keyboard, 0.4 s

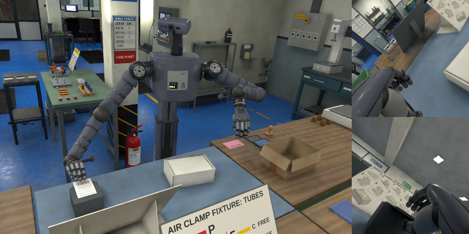R -369 773 970, 47 34 -82, 17 -94 -30, 26, tips 15 27 125, 21 68 125, 4 67 125, -12 68 121, -27 70 109. L 352 619 1221, 0 100 -9, -2 9 100, 60, tips 15 -9 124, 21 -84 125, 4 -85 125, -13 -84 122, -27 -87 110. Base. Camera 851, 3 41 91, 100 -6 0

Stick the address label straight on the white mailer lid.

R> x12 thumb 0 8 0 index 0 -5 0 middle 0 -6 0 ring 0 -7 0 little 0 -7 0
